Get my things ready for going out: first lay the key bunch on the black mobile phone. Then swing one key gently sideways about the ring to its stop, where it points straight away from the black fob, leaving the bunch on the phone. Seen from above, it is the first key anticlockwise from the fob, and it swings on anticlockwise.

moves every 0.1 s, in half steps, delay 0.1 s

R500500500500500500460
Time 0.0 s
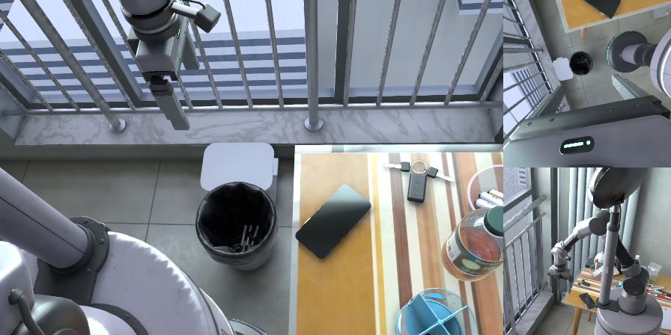C561 R450648359500600500493500400110e442521306

R512502498500496500460
R532504495500490500460
R555508492500482500500
R577512489500474500462
R589514485500470500500
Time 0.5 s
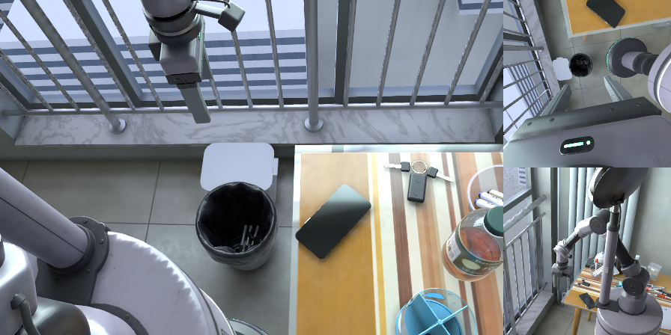C561 R459649358499600500503500400070e445521306

R597514484500468498500
R599514484500468498500
R599514484500468498500
R601514486500466498500
R601516484499466496500
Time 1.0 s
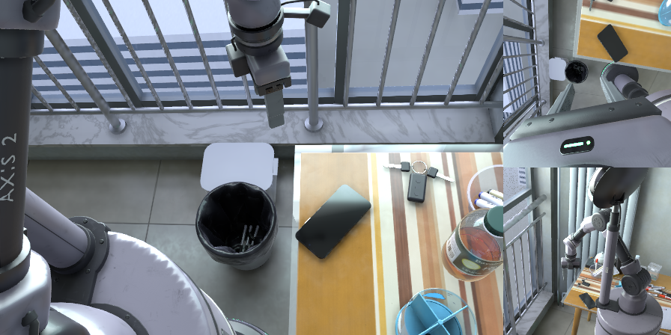C561 R486653354499600500534501406060e460525306

R601516484499466496500
R601514486500466498500
R599514486500468498500
R599516484500468498500
R601516484502466498500
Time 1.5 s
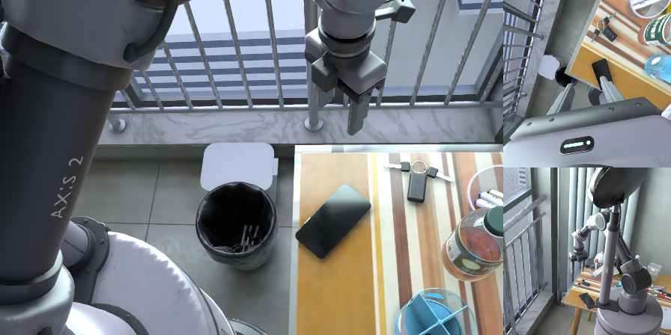C561 R516657349499600500565501424060e478536304

R601516486502466498500
R597524486499468496500
R591538487499468496500
R577558489500466498500
R557578492500466498500
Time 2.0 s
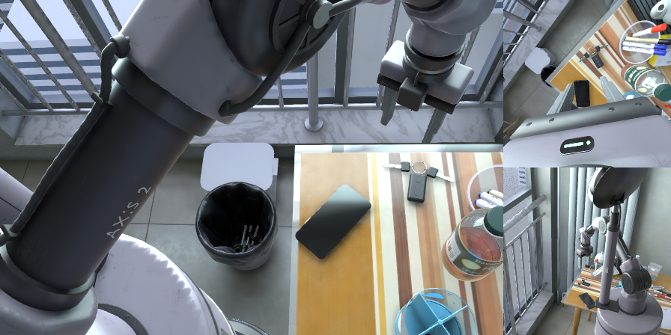C561 R541667345499600499586501448060e493552304

R536588495501468496500
R518590497501470496500
R506576499502474498500
R500556502502482498500
R500532502502490498500
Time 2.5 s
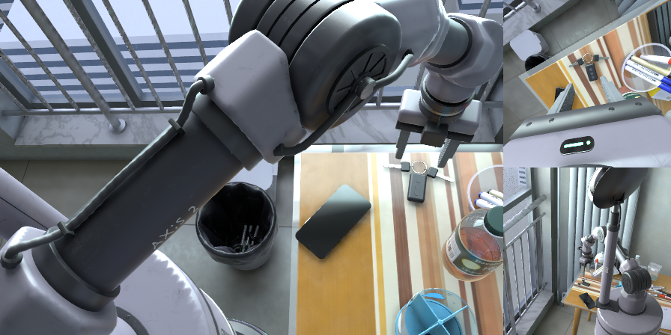C561 R546688344499600500596501472060e499569306

hold
hold
R500504500
R502518500
R508534497
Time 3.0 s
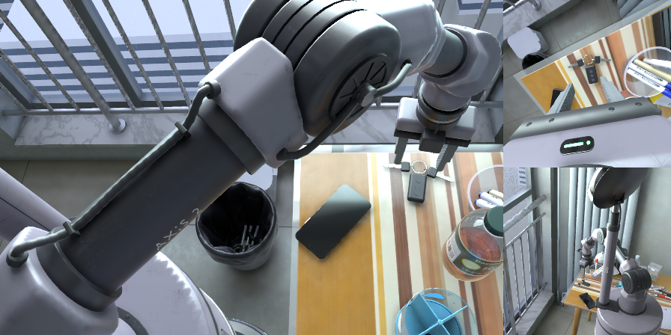C561 R546690344500600500596500473060e499570306

R513554494
R515568494
R511568494500498498500
R508562497
R504550499
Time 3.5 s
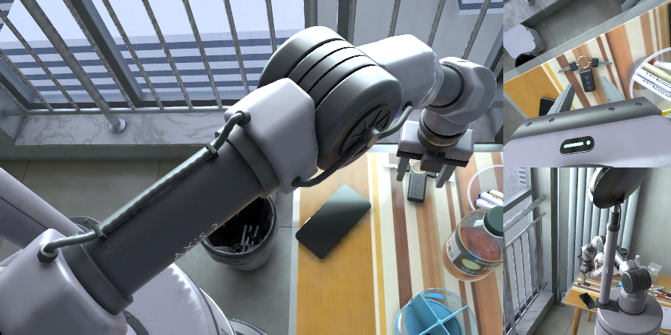C561 R549708343500600499597500474060e502588306

R502536500502500500460
R502520500502500500460
R500508500500500498460
R500502500
R500500500500500500500
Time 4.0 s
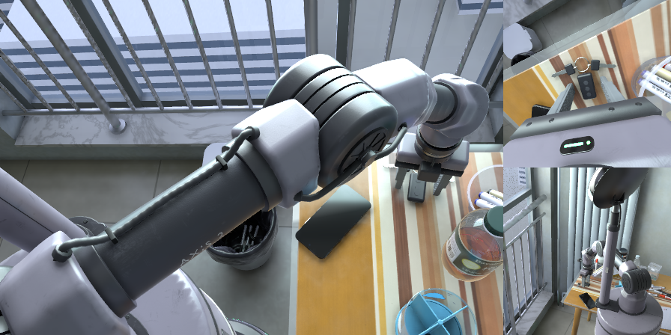C561 R549713343500600500597500474054e502593306

R500500500500500500460
R500500500500500500490
R500500500500500500490
R500500500500500500490
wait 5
R500490500
R498476498
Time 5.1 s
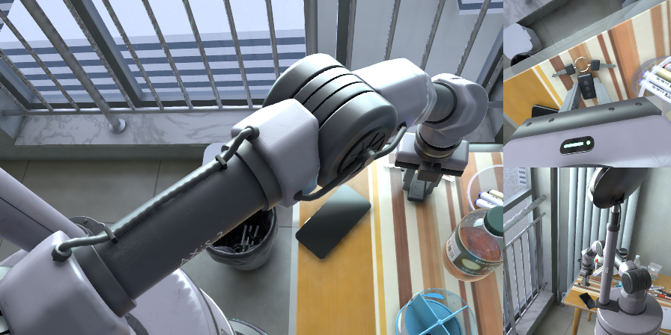C561 R549712343500600500597500474031e502592306

R489466495500504500500
R477464491500510502500
R457468484500516502500
R438476477500522502500
R421484471498528502500
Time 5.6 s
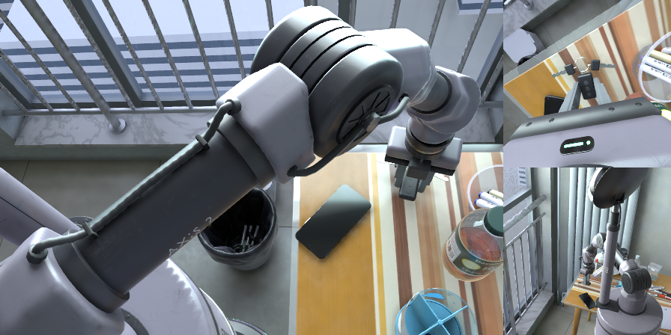C561 R540704339501600501593500463031e500575306

R410490466498532502500
R406496465498534502500
R408500465498534502500
R417508469498530502500
R430516474500524502500
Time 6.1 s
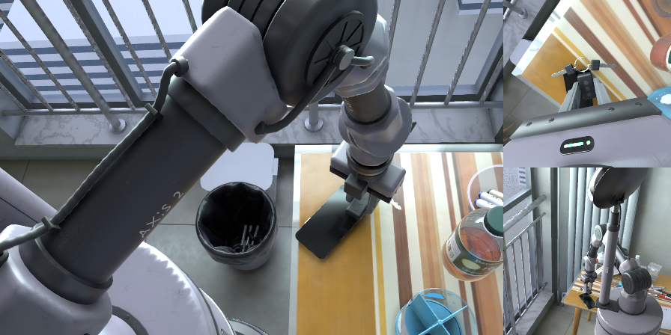C561 R518703331501600500579499438031e494563308

R451518481500518502500
R468516488500512502500
R483510494
hold
hold
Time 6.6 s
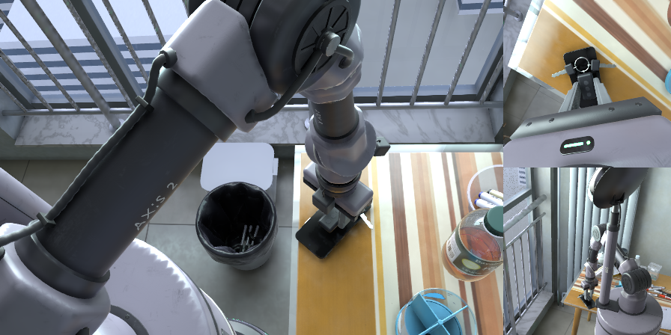C561 R508707327500600500571500429031e492562311

hold
R502508500
R502518500
R504518501
R502512502
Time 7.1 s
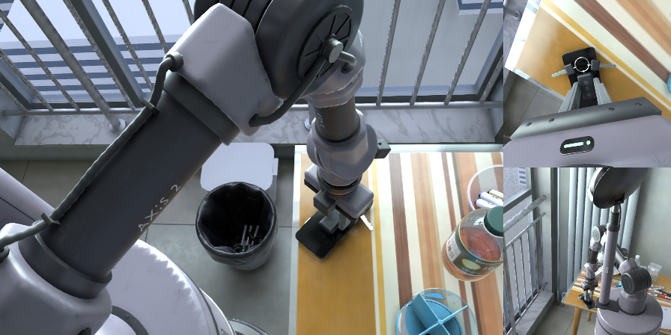C561 R509710327500600500571500429031e493565311

R500508500
R500504500500500498515
hold
R500500500
hold
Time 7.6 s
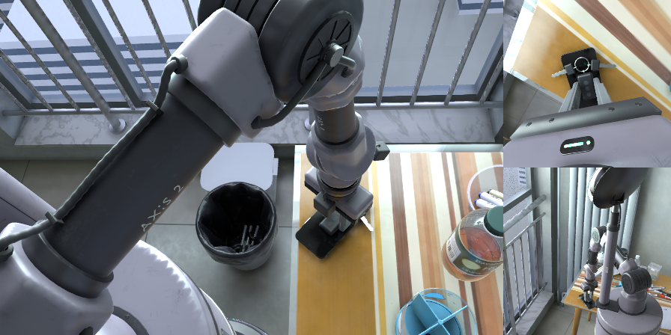C561 R509711327500600500571500429041e493566312

hold
hold
R500486500
R502472498
R514466488
R527470478500500502460
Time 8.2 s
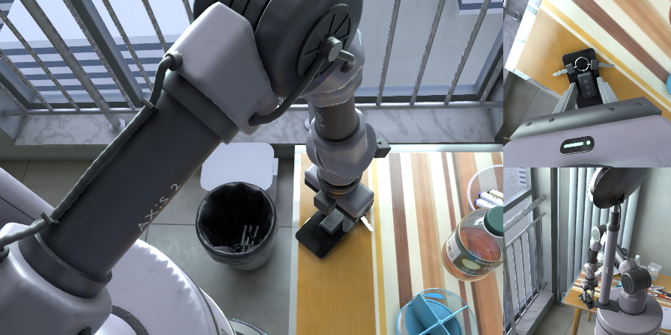C561 R509707326501600500571500429046e493561309

R540484470500500502460
R544500465498500500460
R533512473
R516518486500500498466
R507512495
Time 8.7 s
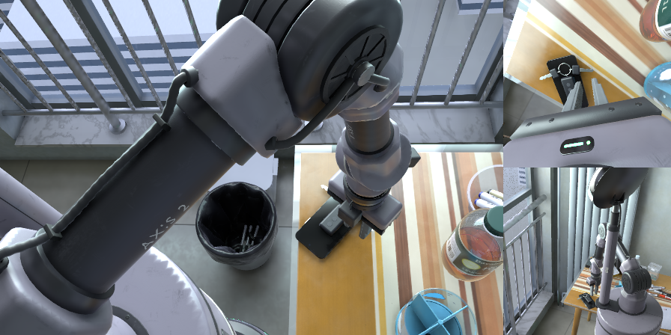C561 R518705319499600500571500429003e499562303

hold
R500500500
hold
hold
hold
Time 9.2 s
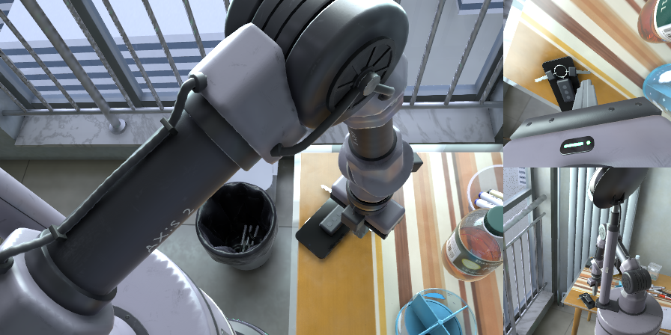C561 R519706319500600500571500429000e499563303

R500516500
R500530500
R507528503
R513516506500500500500
R517508508
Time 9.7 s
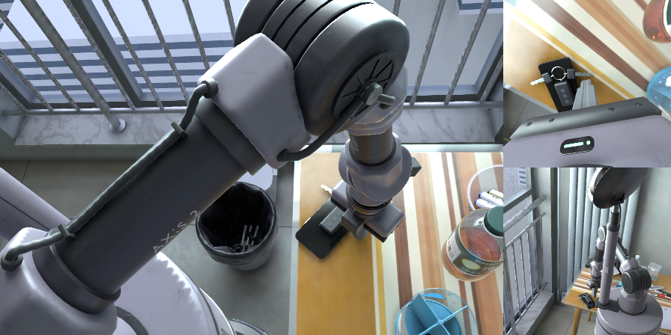C561 R520711319500600500571500429000e500567304

R524502511
R528500514
R529500516
R527500520
R525500523
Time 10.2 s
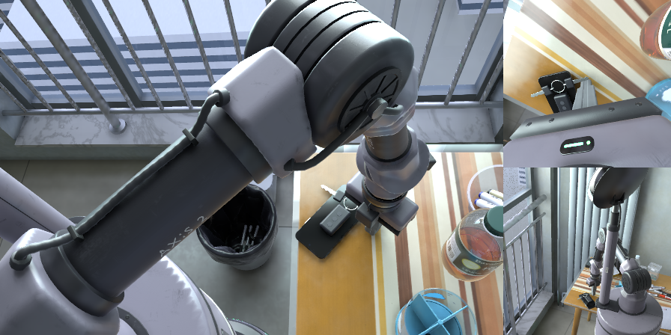C561 R527712323500600500571500429000e501571304

R522500527
R518500530
R517500532
R513500533
R505500534
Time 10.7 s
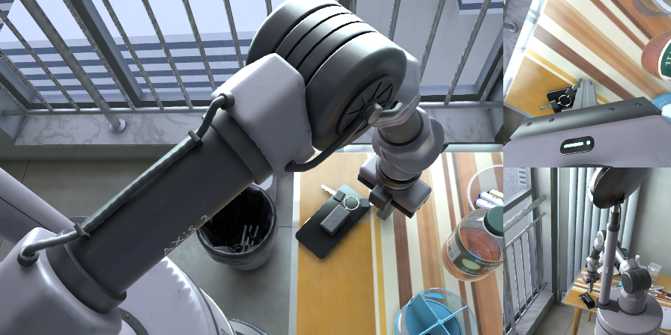C561 R532712331500600500571500429000e500576306

R501500534
R499500533
R496500529
R493500523
R493500519
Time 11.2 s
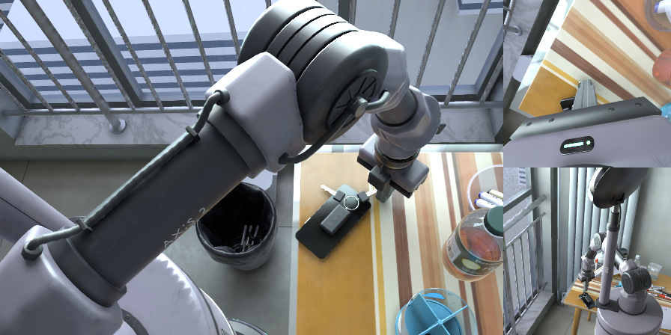C561 R532712339500600500571500429000e498578309

R492500517
R494500515
R495500509
hold
hold
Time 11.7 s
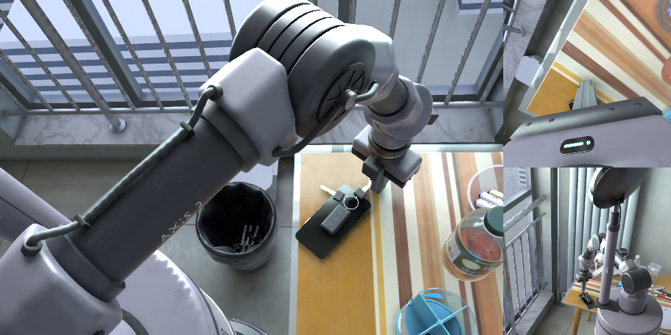C561 R530712343500600500571500429000e496579311

hold
R505482495
R509460493
R505438493
R502420498500500500540
